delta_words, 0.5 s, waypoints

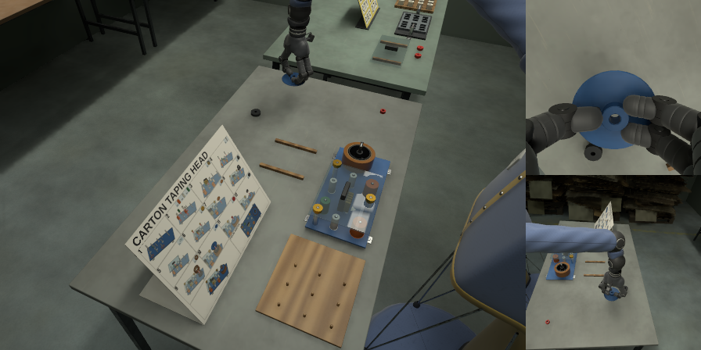R 122 774 1253, -1 100 1, 60 1 -80, 18, tips 0 -22 158, 15 18 160, -15 19 160. Base. Camera 903, 0 73 69, 100 0 0

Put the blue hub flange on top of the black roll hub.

R right 99 up 24 near 177 tipnear 1 close 14t500504498i500497499m500496499 B500500500
